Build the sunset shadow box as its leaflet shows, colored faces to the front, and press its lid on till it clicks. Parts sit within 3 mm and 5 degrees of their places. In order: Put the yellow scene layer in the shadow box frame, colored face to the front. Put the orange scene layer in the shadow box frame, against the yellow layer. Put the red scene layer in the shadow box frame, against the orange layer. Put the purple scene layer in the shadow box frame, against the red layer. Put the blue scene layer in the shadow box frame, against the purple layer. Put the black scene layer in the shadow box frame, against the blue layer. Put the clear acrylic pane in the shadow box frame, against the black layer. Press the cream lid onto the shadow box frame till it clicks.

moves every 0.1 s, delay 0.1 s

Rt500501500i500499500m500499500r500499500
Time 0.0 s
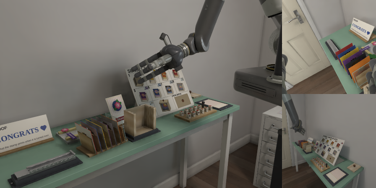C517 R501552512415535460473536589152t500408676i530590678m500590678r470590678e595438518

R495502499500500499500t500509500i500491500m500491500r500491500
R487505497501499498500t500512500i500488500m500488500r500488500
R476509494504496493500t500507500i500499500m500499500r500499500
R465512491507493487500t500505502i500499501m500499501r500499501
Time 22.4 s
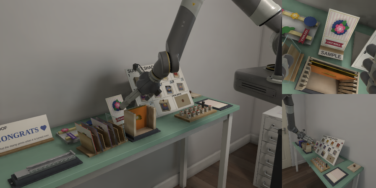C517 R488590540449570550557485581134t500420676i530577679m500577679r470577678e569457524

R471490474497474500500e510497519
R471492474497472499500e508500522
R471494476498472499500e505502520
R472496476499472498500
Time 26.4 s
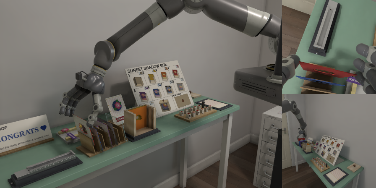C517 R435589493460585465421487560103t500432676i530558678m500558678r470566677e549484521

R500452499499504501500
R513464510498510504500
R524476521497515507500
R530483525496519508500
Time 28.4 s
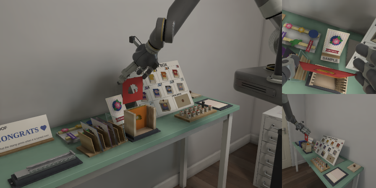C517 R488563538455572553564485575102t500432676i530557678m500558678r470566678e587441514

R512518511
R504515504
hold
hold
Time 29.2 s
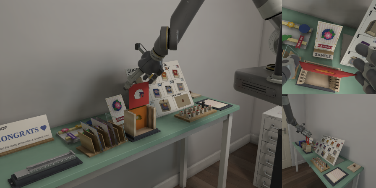C517 R493570543457572554566484574102t500432676i530557678m500558678r470566678e584443515

R500505499
R500504499
hold
hold
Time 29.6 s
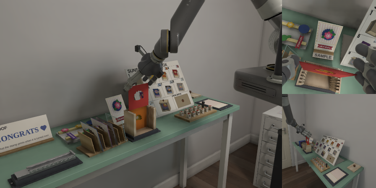C517 R493572543456571556566483573102t500432676i530557678m500558678r470566678e582444514

hold
R500500501
hold
R500501501
R500501500
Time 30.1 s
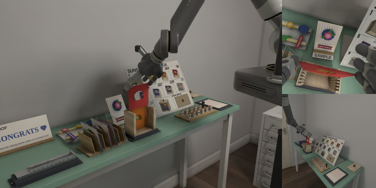C517 R493572543456571556566483574102t500432676i530557678m500558678r470566678e582444515

R500503500
R500505500
R500509500
R500513500
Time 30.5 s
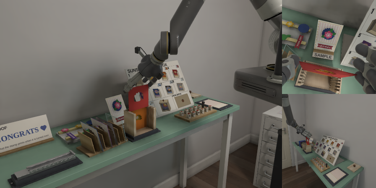C517 R493574543456571556566483573102t500432676i530557678m500558678r470566678e581445515

R501519500
R501524500
R501526500
R500525499
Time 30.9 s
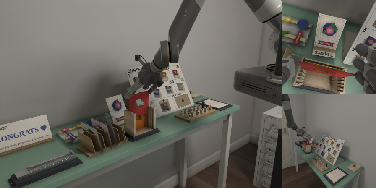C517 R493583543456571556566483573102t500432676i530557678m500558678r470566678e575449515

R500524499
R501522500t500503500r500494500
R501517500t500501500r500498500
R501511500t500499500i500501500m500501500r500501500
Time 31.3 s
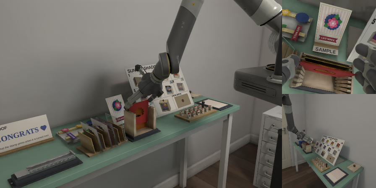C517 R493594543456571556566483573103t500432676i530557678m500558678r470566677e567457516

R501505500t500498500i500503500m500503500r500502500
Rt500497500i500504500m500504500r500503500
Rt500496500i500505500m500505500r500504500
R500499500t500490500i500515500m500515500r500511500
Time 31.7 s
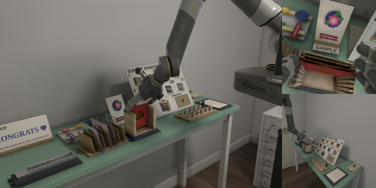C517 R493596543456571556566483573108t500430676i530560678m500561678r470568678e566458516

Ri500516500m500516500r500510500
Rt500493500r500505500
Ri500506499
Rt500499500
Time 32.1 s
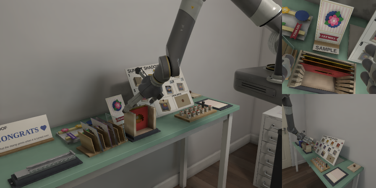C517 R493595543456571556566483573132t500421676i530576678m500576678r470578678e566458516

Ri500501500
hold
R499496499
R496489497500498500500
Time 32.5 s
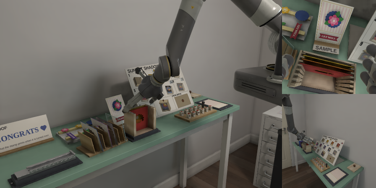C517 R493595543456571556566483573133t500420676i530578678m500577678r470577678e566458516

R491484492499492499500
R484484486497484498500
R479486483497477498500
R477489482498474498500
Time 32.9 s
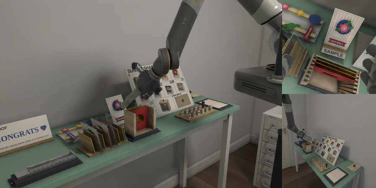C517 R487589538449573546552484584134t500420676i530577678m500577678r470577678e571454517

R477492481498473497500
R477493482499473497500
R477495483499473497500
R478497483500473496500
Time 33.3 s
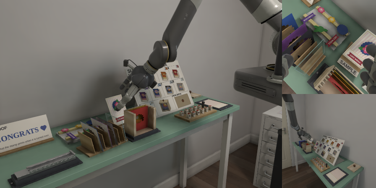C517 R477585529438576522513483598134t500420676i530577678m500577678r470577678e575451523

R477497483500473496500
R477497482500473497500
R477499483501473497500
R476500482501473496500
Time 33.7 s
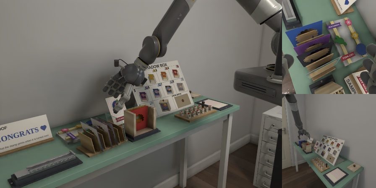C517 R467584521439579497472482594134t500420676i530577678m500577678r470577678e573454528

R474502481501474496500
R473504480500474496500
R474508481500475496500
R476513483500478496500
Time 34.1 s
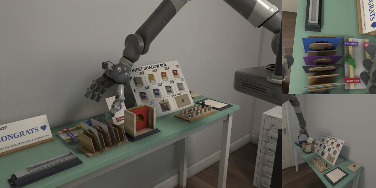C517 R456586512450583476436483575134t500420676i530577678m500577678r470577678e566462530

R483517487499484497500
R492517494499490498500
R498511499499495500500
R500504500
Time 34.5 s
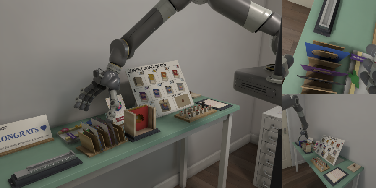C517 R450593507461585466421487559134t500420676i530577678m500577678r470577678e557474531

hold
hold
hold
R501506501t500506500i500496500m500496500r500494500
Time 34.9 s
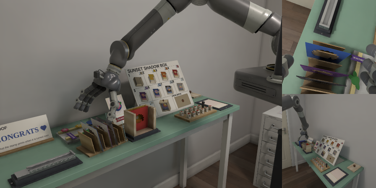C517 R450593507460585465421487559134t500420676i530577678m500577678r470577678e557476533

R502512502
R502515502i500496500m500496500
R503515502t500500501i500499500m500499500
R503513502t500502501i500498500m500499500r500498501
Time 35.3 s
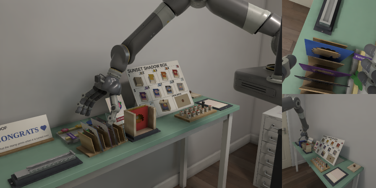C517 R450599508460585465421487559124t500425676i530573678m500573678r470572678e556478534

R502510502t500505500i500494500m500494500r500495500
Rt500511499i500488500m500488500r500487500
R500500500t500510499i500488500m500488500r500488500
Rt500505500i500488500m500488500r500497500
